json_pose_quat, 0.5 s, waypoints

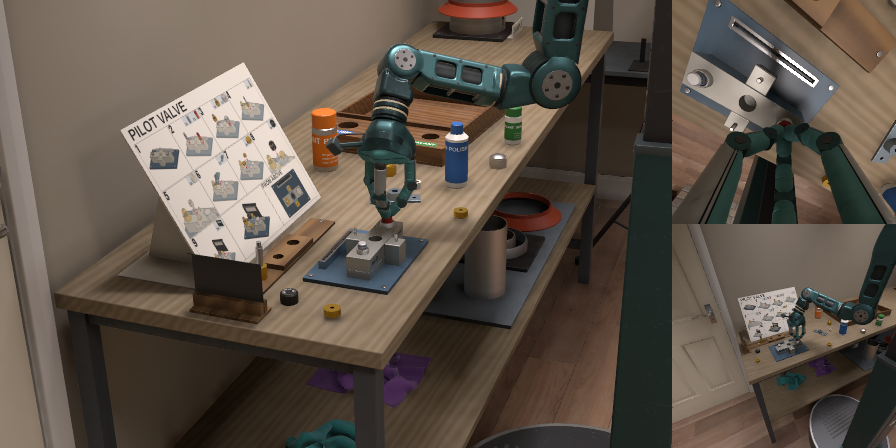R 330 195 928, 2 1 -100, 3 -100 -1, 0, tips 0 -8 153, 6 4 152, -6 3 152. Base. Camera -198 1774 1636, 34 -85 -40, -94 -35 -3
{"arm": {"position": [0.330, 0.195, 0.928], "rotation": [0.006, -1.000, -0.013, -0.008], "gripper": 0.000, "thumb": [0.000, -0.008, 0.153], "index": [0.006, 0.004, 0.152], "middle": [-0.006, 0.003, 0.152]}, "base": [0.000, 0.000, 0.000]}

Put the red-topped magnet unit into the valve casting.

{"arm": {"position": [0.334, 0.198, 0.926], "rotation": [0.004, -1.000, -0.013, -0.006], "thumb": [0.000, 0.002, 0.148], "index": [-0.006, -0.003, 0.146], "middle": [0.006, -0.004, 0.146]}}
